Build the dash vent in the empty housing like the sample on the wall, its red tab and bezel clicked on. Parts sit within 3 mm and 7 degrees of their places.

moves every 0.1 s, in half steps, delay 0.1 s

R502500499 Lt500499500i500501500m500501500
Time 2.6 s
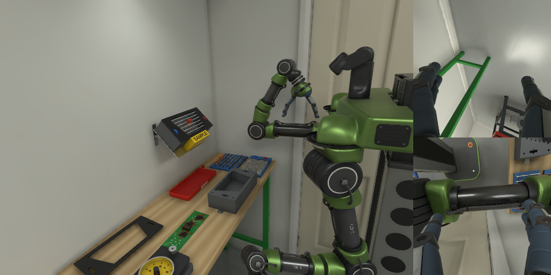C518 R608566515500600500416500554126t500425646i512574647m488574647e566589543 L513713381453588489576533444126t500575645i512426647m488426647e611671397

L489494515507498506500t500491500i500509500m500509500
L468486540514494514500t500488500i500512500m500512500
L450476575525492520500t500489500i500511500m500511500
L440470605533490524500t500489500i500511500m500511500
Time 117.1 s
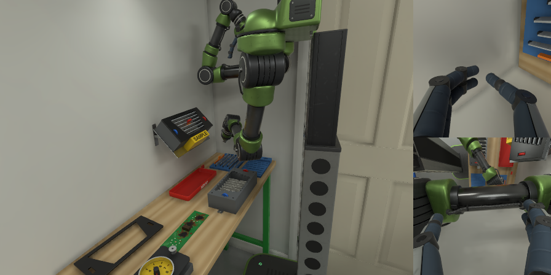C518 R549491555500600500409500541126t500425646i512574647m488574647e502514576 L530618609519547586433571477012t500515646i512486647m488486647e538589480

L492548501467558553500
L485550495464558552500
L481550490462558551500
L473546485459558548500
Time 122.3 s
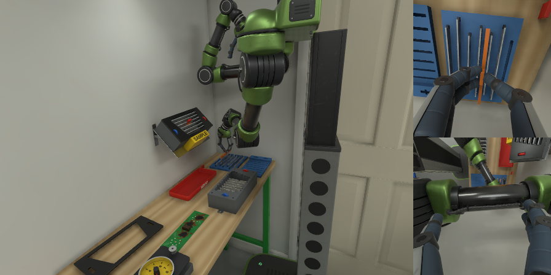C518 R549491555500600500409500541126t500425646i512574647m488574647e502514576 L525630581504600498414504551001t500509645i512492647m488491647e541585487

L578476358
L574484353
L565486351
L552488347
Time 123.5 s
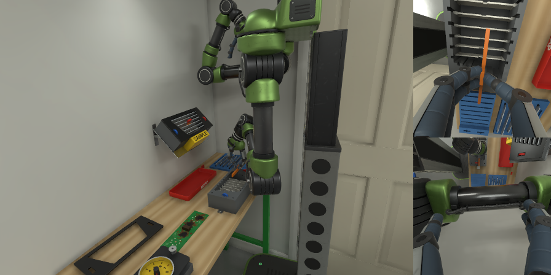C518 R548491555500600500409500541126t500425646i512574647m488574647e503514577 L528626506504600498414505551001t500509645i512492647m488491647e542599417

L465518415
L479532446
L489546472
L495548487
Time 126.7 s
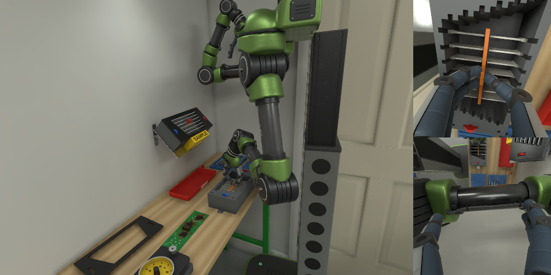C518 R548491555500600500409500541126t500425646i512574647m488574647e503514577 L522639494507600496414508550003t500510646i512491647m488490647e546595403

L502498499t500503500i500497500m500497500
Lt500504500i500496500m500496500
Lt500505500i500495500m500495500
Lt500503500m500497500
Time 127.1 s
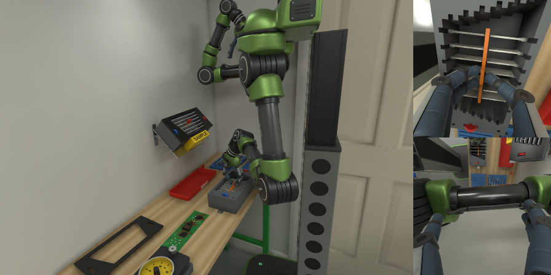C518 R548491555500600500409500541126t500425646i512574647m488574647e503514577 L522639494507600496414508550011t500514646i512487647m488487647e546595403

hold
hold
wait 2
L503472503
L504448511t500499499i500502499m500501499
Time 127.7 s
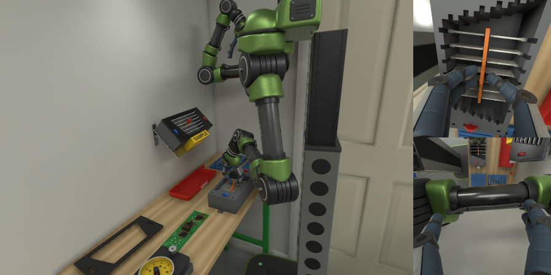C518 R548491555500600500409500541126t500425646i512574647m488574647e503514577 L523638494507600496414508550014t500516646i512484647m488485647e546595403

L506446545t500495498i500505498m500504499
L510466582t500498500i500503500m500503500
L515486623t500495499i500504499m500503499
L517496645t500491496i500507497m500507497
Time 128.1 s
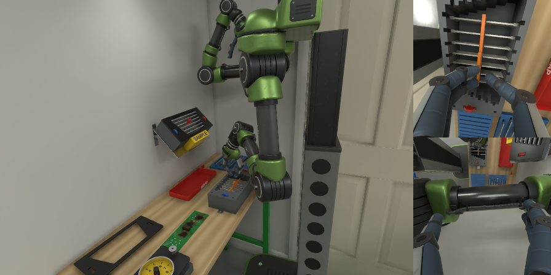C518 R548491555500600500409500541126t500425646i512574647m488574647e503514576 L524631505507600496414508550008t500513645i512488646m488488646e544599417

L520500657501502502500t500501500i500500501m500500501
L521500659i500498501m500498501
L520504657
L519510655
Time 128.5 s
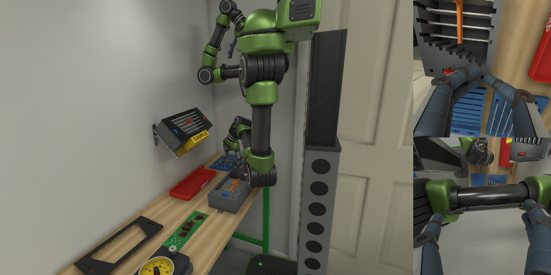C518 R548491555500600500409500541126t500425646i512574647m488574647e502514576 L527631533506600496414507551007t500513645i512489647m488488646e542600444

L518522654t500501501
L517534650
L516542642
L515546629
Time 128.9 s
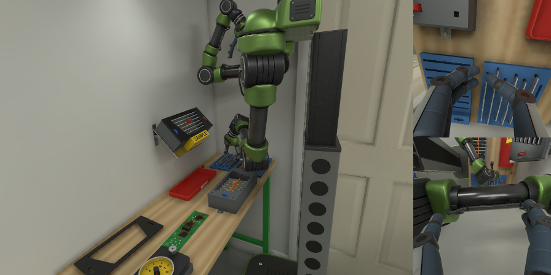C518 R549491555500600500409500541126t500425646i512574647m488574647e502514576 L530637559506600495414507551009t500514646i512488647m488488646e542595467

L513546600
L508544572
L504530537
hold
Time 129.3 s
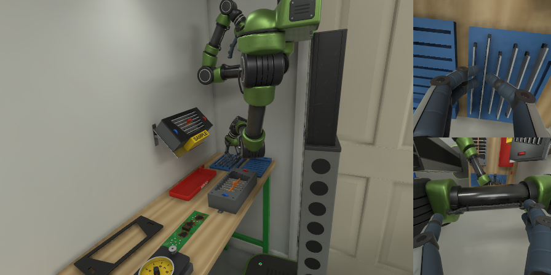C518 R549491555500600500409500541126t500425646i512574647m488574647e502514576 L532644574506600495414507551009t500514646i512488647m488488646e543589481

hold
hold
L501500497
L501502497
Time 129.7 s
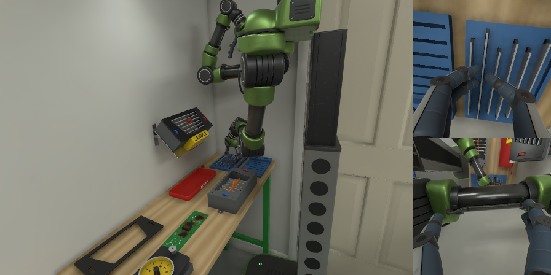C518 R549491555500600500409500541126t500425646i512574647m488574647e502514576 L532644574506600496414507551009t500514646i512488647m488488646e543589481

L501508497
L501516497
L499522498
L499524498t500496500i500504500m500504500
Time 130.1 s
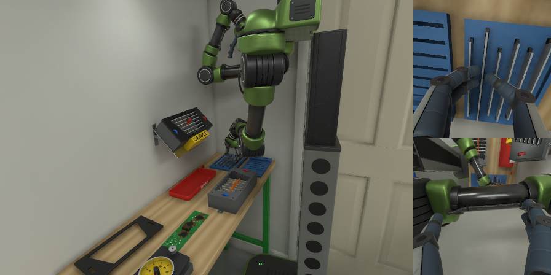C518 R549491555500600500409500541126t500425646i512574647m488574647e502514576 L532647574506600496414507551009t500514646i512488647m488488646e543589481

L499518498t500495500i500505500
L501512497t500495500i500505500m500505500
Lt500495500i500505500m500505500
L501502497t500499500i500501500m500505500
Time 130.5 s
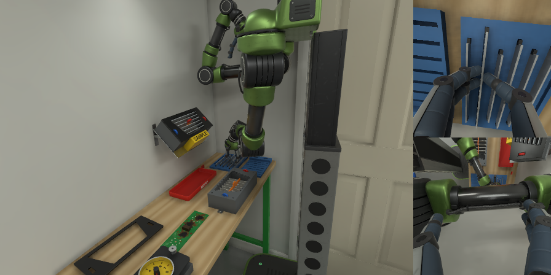C518 R549491555500600500409500541126t500425646i512574647m488574647e502514576 L532649574506600496414507551001t500509646i512492647m488491647e543588481

Lt500496498i500504498m500502499
Lt500490495i500508496m500507496
Lt500485492i500512494m500511494
Lt500485492i500512494
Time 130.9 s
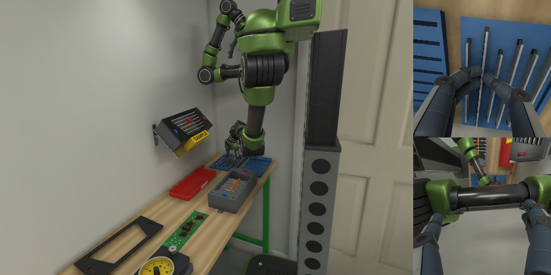C518 R549491555500600500409500541126t500425646i512574647m488574647e503514576 L532649574506600496414507551000t500508645i512493646m488493646e543588481

Lm500511495
L500492496t500486493i500512495
L500472496
L497446486501500502500
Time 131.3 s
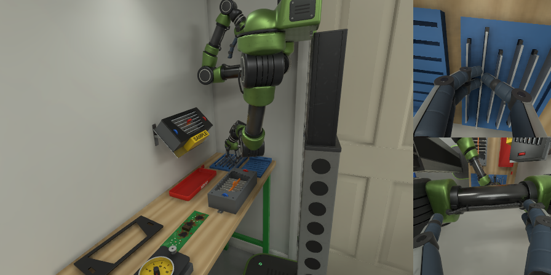C518 R549491555500600500409500541126t500425646i512574647m488574647e502514576 L532648574506600496414507551000t500507644i512493646m488493646e543589481

L490420468504500505500
L481408439505500507500
L473406408507500508500
L467422380505500507500
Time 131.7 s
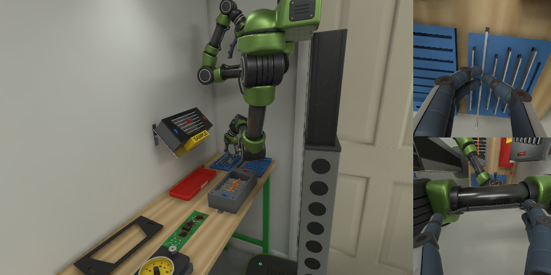C518 R549491555500600500409500541126t500425646i512574647m488574647e502514576 L529634566503600499414503551000t500507644i512493646m488493646e542593472

L463450360
L461478348
L459494342
L460500340
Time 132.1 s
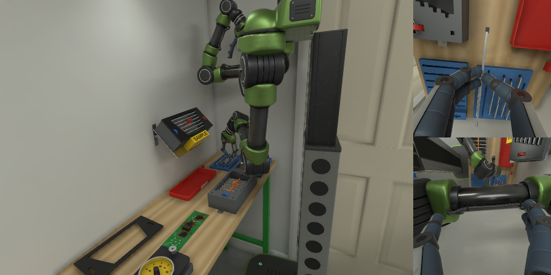C518 R548491555500600500409500541126t500425646i512574647m488574647e503514577 L522628542501600501414500551000t500507644i512493646m488493646e541599451

L460502340
L460502342
L461502344
L462502352
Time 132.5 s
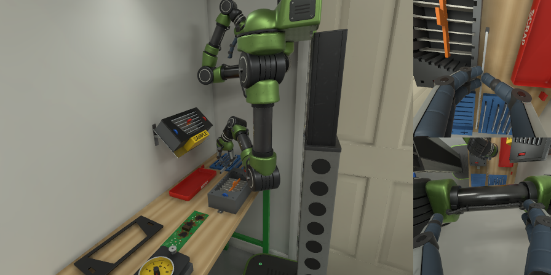C518 R548491555500600500409500541126t500425646i512574647m488574647e503514577 L514628515501600501414501551000t500507644i512493646m488493646e543600425

L467502371
L475506396
L485512422
L494516445
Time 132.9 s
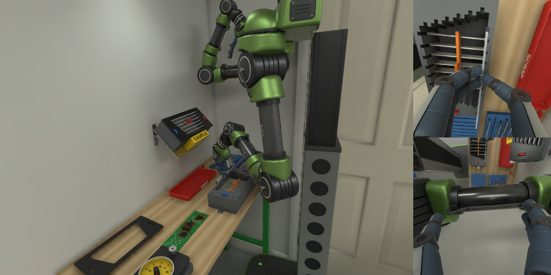C518 R548491555500600500409500541126t500425646i512574647m488574647e503514577 L509629496501600500414501551000t500507644i512493646m488493646e551596408

hold
L499506487
L501502497
Lt500487494i500513494m500512494
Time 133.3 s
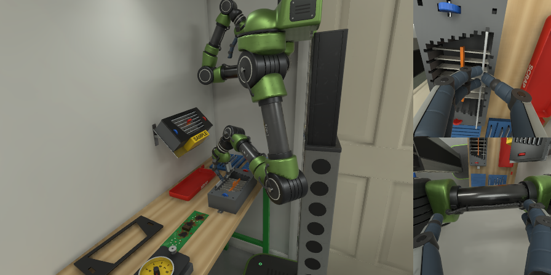C518 R548491555500600500409500541126t500425646i512574647m488574647e503514577 L509631492501600500414501551000t500507644i512493646m488493646e553595404

hold
L502500499501500502500
L502504499504500505500
L502510499505500507500
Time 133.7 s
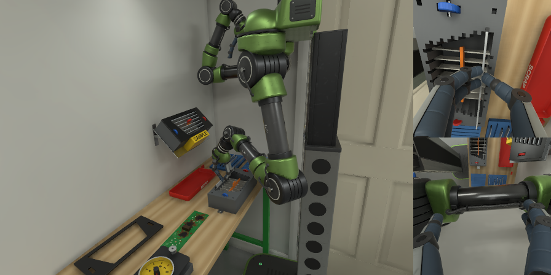C518 R548491555500600500409500541126t500425646i512574647m488574647e503514577 L509631492500600501414500551000t500507645i512493646m488493646e553595404

L502512499
L502512499503500503500
L502510499
L502508499502498499500
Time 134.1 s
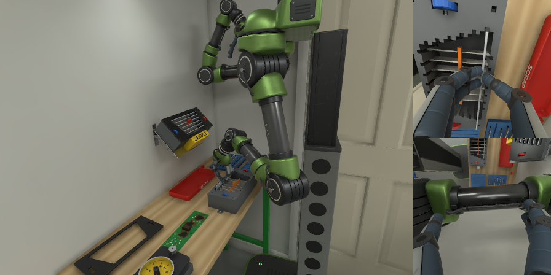C518 R548491555500600500409500541126t500425646i512574647m488574647e503514577 L509634492498600503414497551000t500507645i512493646m488493646e553594402

L504506499502498499500
L503504497
L502502495
L500502496
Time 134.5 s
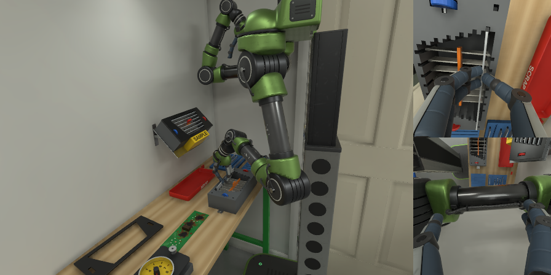C518 R548491555500600500409500541126t500425646i512574647m488574647e503514577 L509635492498600503414497550000t500507645i512493646m488493646e554593401

L499502496498500501500
L499502498
L499502498496502501500
L502502499
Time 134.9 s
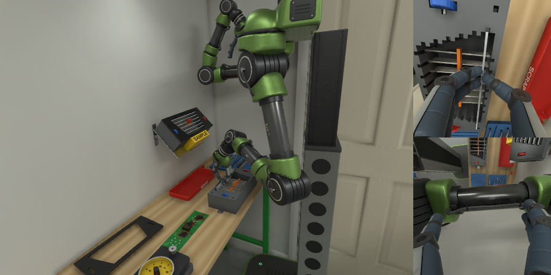C518 R549491555500600500409500541126t500425646i512574647m488574647e503514577 L508635492498600503414497551000t500507645i512493646m488493646e554594401

hold
L503500501499500503500
hold
hold
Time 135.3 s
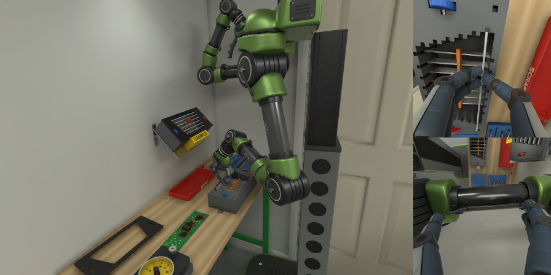C518 R548491555500600500409500541126t500425646i512574647m488574647e503514577 L509635492497600502414497551000t500507645i512493646m488493646e553594401

hold
Lt500489495i500511495m500510496
L502498499t500495498i500505498m500504498
Lt500501500i500499500m500499500
Lt500502500i500498500m500498500
Lt500503500i500497500m500497500
hold
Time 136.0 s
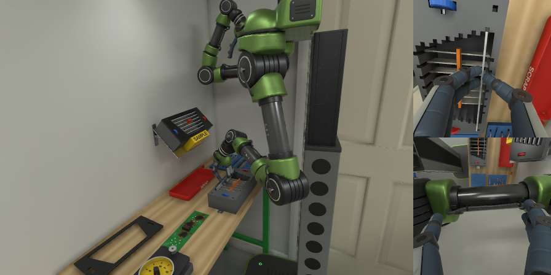C518 R548491555500600500409500541126t500425646i512574647m488574647e503514577 L509635492497600502414496551002t500510645i512491647m488491646e553594401

hold
Lt500501500i500498500
Lt500501500m500499500
L504498499t500502500
L505498496
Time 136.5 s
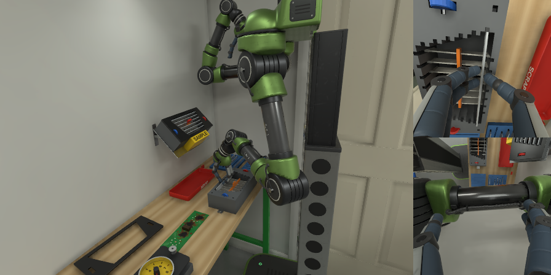C518 R548491555500600500409500541126t500425646i512574647m488574647e503514577 L509635492497600502414496551006t500512645i512488647m488489646e553594401

hold
L505496496
hold
hold
